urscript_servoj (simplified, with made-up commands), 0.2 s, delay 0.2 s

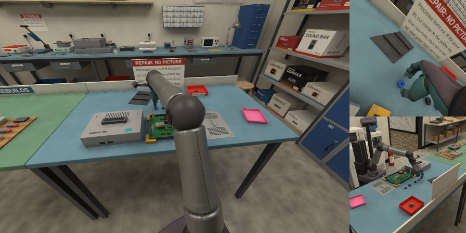R joints 6 35 3 60 -13 50 19, 721 -56 906, 0 0 -100, 96 -29 0, 36, tips 15 22 124, 24 72 125, 6 73 125, -10 40 66, -22 39 60. Torso joints 441. Base. Head -24 37. Camera 22 118 1341, 73 -32 -61, -41 -91 0
servoj([0.1004, 0.6087, 0.0582, 1.0465, -0.2293, 0.8679, 0.3256])
rq_move(160)
set_thumb([0.015, 0.022, 0.124])
set_index([0.024, 0.072, 0.125])
set_middle([0.006, 0.073, 0.125])
set_ring([-0.010, 0.040, 0.066])
set_little([-0.022, 0.039, 0.060])
set_torso([0.441])
set_base([0.000, 0.000, 0.0000])
set_head([-0.4186, 0.6486])

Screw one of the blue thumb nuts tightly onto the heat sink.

servoj([0.0977, 0.6144, 0.0522, 1.0866, -0.2342, 0.8215, 0.3368])
set_thumb([0.015, 0.021, 0.124])
set_index([0.024, 0.071, 0.125])
set_ring([-0.010, 0.040, 0.067])
set_little([-0.021, 0.039, 0.060])
set_base([0.000, 0.000, 0.0003])
